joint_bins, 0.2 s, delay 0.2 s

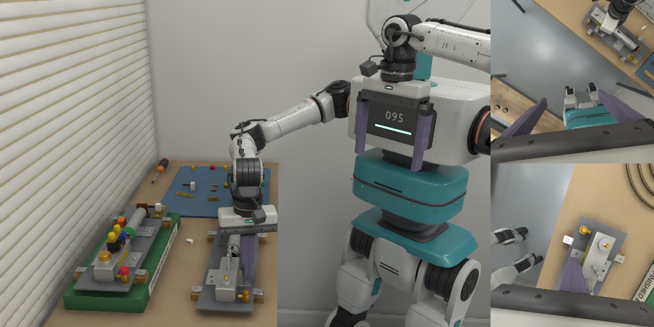R joints 71 21 -72 78 70 -97 -4, 527 -108 34, 0 -1 -100, 84 -54 1, 0. L joints 127 29 -83 113 130 -99 89, 289 78 324, 0 0 -100, 0 -100 0, 128. Torso joints 396. Base. Camera 1098 562 664, -60 -71 -37, -76 65 0

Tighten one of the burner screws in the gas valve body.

129 129 129 129 129 127 128 0 128 128 128 128 128 128 128 255 128 128 128 128
